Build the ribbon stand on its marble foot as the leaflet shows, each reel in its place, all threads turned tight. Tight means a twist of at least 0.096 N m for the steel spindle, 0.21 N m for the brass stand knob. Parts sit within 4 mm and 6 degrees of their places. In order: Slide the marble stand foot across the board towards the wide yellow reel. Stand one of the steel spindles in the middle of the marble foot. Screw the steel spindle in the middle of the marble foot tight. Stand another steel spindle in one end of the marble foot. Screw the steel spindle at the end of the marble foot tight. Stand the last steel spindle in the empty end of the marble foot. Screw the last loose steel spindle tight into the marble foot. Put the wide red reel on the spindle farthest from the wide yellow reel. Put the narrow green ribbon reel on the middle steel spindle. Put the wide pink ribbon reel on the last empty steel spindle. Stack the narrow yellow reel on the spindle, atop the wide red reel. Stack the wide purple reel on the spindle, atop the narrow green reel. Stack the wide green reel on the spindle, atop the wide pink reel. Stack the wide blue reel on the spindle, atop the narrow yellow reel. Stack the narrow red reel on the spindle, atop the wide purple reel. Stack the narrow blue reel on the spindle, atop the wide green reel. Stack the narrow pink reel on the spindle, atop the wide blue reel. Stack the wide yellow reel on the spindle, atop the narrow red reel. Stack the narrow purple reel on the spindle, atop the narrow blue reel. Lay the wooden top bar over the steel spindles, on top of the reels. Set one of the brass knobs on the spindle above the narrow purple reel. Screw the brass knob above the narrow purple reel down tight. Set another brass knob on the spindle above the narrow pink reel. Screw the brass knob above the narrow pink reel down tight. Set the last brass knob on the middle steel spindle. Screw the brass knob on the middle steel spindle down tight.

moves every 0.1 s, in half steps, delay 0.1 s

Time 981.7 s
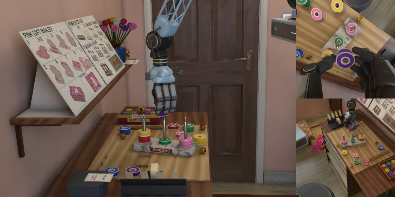C515 R510617663501600497532497405052t500460676i530527677m500535679r470528677e567454628

R506516529500504500500t500507499i500499500m500490498r500499500
R503514511t500509499r500498500
hold
R500500500501500498500t500508499
Rt500506499m500491498
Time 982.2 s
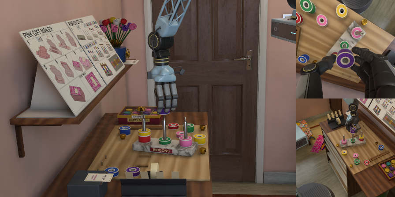C515 R512619671501600497528497404051t500461676i530527677m500535679r470527677e564455633

Rt500505499i500501500r500501500
R500502500t500503499m500492498
R502514501499500502500
R502530501497500501500r500501500e482514524
R501544503t500506499m500491498e476524526
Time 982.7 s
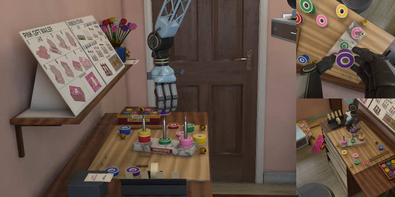C515 R512620671501600497528497404051t500460676i530528677m500535679r470527678e563456632

R498554503t500508499i500499500m500490498r500499500e475536520
R501568498e473548515
R503578499e469556517
R500578500499500502500e470558515
R499570502t500506499m500491498
